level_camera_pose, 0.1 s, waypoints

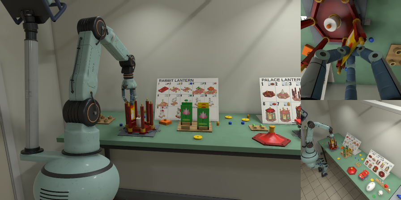R -133 314 1364, 2 100 -2, -76 3 65, 0, tips 0 -10 146, 5 4 146, -6 3 146. Base. Camera 1274, -1 21 98, 100 4 0
R467579591502600498424503565000t500500500i500500500m500500500 B500500500

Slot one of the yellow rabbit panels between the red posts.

R467579591502600498424503565001t500513493i485490489m517490488
